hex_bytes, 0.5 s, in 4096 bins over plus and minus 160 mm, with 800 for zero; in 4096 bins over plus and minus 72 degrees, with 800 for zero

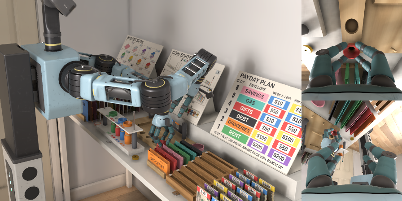R 109 536 1416, -40 90 14, -32 0 -95, 59, tips 19 -38 131, 19 38 131, -19 38 131, -19 -38 131. L 50 744 1557, 0 100 0, 85 0 52, 16, tips 19 15 131, 19 -18 130, -19 -18 131, -19 17 131. Base. Camera 788, 0 34 94, 100 0 0

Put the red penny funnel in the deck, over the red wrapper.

80080080080080080077A8008008008008008008008008008008008008047FF7B8800800800FB7800800800800800800800800800800800800800800800
